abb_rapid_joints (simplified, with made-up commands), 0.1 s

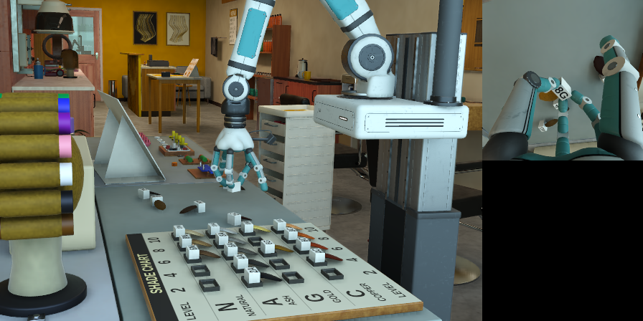R joints 10 28 138 -1 14 -39, 395 -62 85, 0 0 -100, 87 49 0, 27, tips 0 -22 145, 89 -29 145, 12 18 146, -12 18 145, -100 -33 140. Torso joints 835. Base. Camera 684 1479 433, -19 -96 -18, -98 19 2
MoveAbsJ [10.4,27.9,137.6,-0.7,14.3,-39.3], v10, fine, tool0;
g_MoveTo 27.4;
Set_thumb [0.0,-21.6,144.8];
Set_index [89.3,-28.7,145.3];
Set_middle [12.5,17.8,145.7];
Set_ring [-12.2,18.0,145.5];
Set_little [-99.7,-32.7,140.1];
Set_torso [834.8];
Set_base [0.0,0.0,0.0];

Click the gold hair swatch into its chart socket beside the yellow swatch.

MoveAbsJ [2.2,27.7,138.2,-0.5,14.1,-13.7], v400, fine, tool0;
g_MoveTo 12.7;
Set_thumb [0.0,5.0,127.4];
Set_index [89.6,-28.9,144.9];
Set_middle [-1.8,-5.0,129.6];
Set_ring [1.8,-3.9,129.5];
Set_little [-100.3,-32.8,139.9];
